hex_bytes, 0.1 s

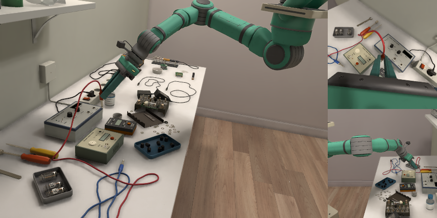R -190 442 1068, -57 78 -23, -38 0 92, 14. Camera 1453, 5 41 91, 99 -11 0

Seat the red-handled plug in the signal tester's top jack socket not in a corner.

80E87383A7D984981FFFF
